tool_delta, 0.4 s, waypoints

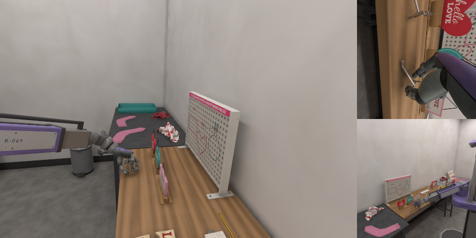R -228 541 807, 41 70 -58, 74 10 66, 30, tips 21 30 122, 21 68 123, 4 83 123, -8 25 75, -17 29 66. Base. Camera 567, 2 29 96, 100 -6 0

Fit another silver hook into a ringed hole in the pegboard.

R504501503500500500499t500501500m500501500r500500500l501500501 B500500500
